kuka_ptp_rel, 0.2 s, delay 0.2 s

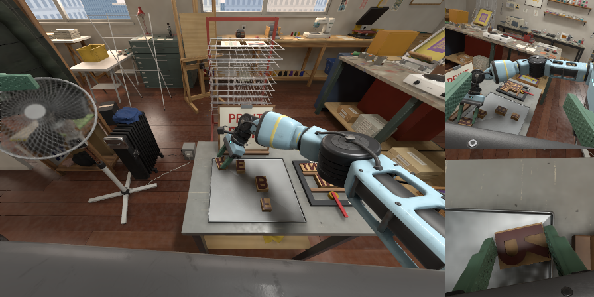R joints 93 4 -104 46 -52 63 -79, 553 35 36, -18 52 -84, 95 32 0, 58. L joints 37 46 41 132 -54 83 -7, 275 291 456, 36 -93 -7, -93 -36 -1, 110. Torso joints 496. Base. Camera 123 5 543, 71 4 -71, 6 -100 0

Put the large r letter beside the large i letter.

R: PTP_REL {A1 2.44, A2 2.41, A3 0.07, A4 4.71, A5 -0.21, A6 -0.74, A7 3.94}
R: GRIP(49.1)
